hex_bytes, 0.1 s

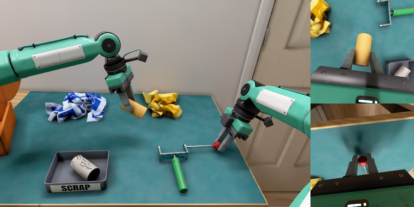R 247 499 580, -36 93 -5, 12 0 -99, 23. L -65 386 638, 33 94 -6, -18 0 -98, 39. Camera 524, 2 51 86, 100 -5 0

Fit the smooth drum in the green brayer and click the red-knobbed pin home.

800800800800800800FE28B38738B183F8AE768B9F
